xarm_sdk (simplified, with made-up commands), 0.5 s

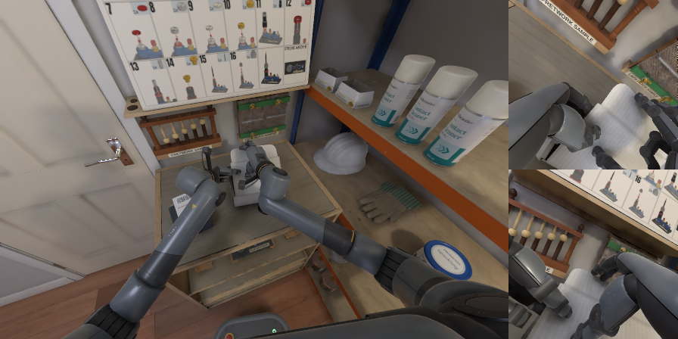R 627 -38 164, 53 28 -80, 83 1 56, 96, tips 17 -11 122, 29 103 124, 6 104 124, -13 40 67. L 601 -3 141, 29 -88 -38, -67 -47 58, 0, tips 17 -44 121, 25 -62 123, 6 -59 123, -14 -43 57. Base. Head -7 47. Camera 129 -10 652, 68 -8 -73, -12 -99 0
right.set_servo_cartesian([627.1, -37.6, 163.6, 145.1, -13.0, 99.5])
right.set_gripper_position(850)
right.move_thumb(16.6, -10.8, 122.4)
right.move_index(28.7, 102.8, 124.3)
right.move_middle(5.6, 103.7, 124.3)
right.move_ring(-13.1, 40.3, 66.8)
left.set_servo_cartesian([600.9, -2.6, 141.5, 123.4, -46.2, -7.1])
left.set_gripper_position(4)
left.move_thumb(17.1, -43.6, 120.9)
left.move_index(24.9, -62.2, 123.5)
left.move_middle(5.6, -58.8, 123.4)
left.move_ring(-13.6, -43.2, 56.5)
base.move(0.0, 0.0, 0.0)
head.move(-6.9, 46.9)

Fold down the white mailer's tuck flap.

right.set_servo_cartesian([625.5, -36.5, 134.7, 162.7, -14.7, 95.1])
right.set_gripper_position(834)
right.move_thumb(17.0, -8.4, 123.5)
right.move_index(29.1, 102.8, 124.3)
right.move_middle(5.6, 102.6, 124.9)
right.move_ring(-13.3, 40.2, 66.9)
left.set_servo_cartesian([602.5, -2.1, 144.5, 123.3, -45.7, -7.0])
left.set_gripper_position(0)
left.move_thumb(15.7, -57.3, 115.1)
left.move_index(23.7, -46.9, 117.2)
left.move_middle(5.6, -44.5, 115.0)
left.move_ring(-13.5, -43.3, 56.5)
